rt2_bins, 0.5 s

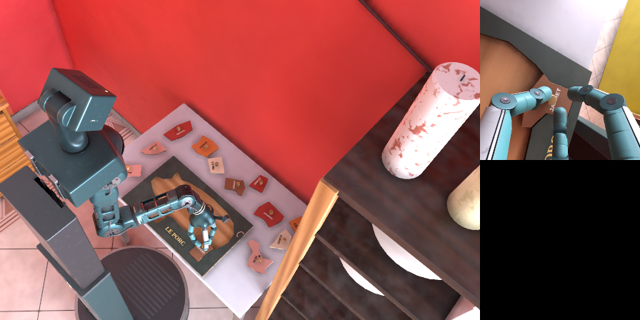R 262 -210 56, -35 -46 -82, -93 13 33, 25, tips 0 -21 153, 18 10 152, -18 10 153. Base. Camera -202 -645 1736, 42 30 -86, 68 -73 8

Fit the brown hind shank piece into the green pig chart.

0 128 131 129 124 121 134 179 128 125 128 130 129 128 127 128 128 128 128 128
